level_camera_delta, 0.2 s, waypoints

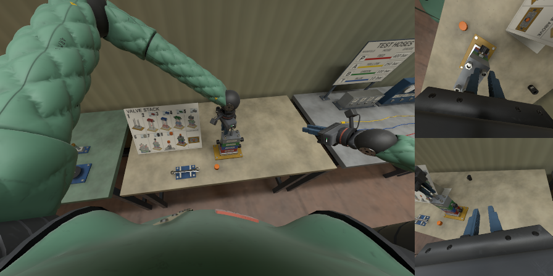R 451 491 388, -38 57 73, 88 0 47, 20. L 91 601 461, 0 100 0, -41 0 91, 20. Base. Head 1 55. Camera 811, 0 82 57, 100 0 0

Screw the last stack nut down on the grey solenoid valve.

R500501500 L500500500500445500500 B500500500
